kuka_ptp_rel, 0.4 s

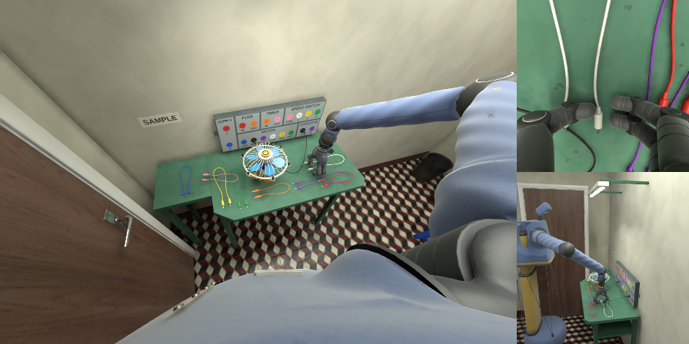R joints 88 57 -124 93 -53 -1 -59, 699 -496 2, 0 4 -100, -100 -7 0, 20, tips 0 -22 158, 15 21 159, -15 21 160. Torso joints 861. Base. Head -12 53. Camera 129 -25 849, 59 -13 -80, -22 -98 0

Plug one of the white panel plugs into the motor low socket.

GRIP(10.9)
SET_thumb({thumb_x 0.0, thumb_y 5.2, thumb_z -0.2})
SET_index({index_x 0.0, index_y -4.4, index_z -0.2})
SET_middle({middle_x 0.0, middle_y -4.9, middle_z -0.1})
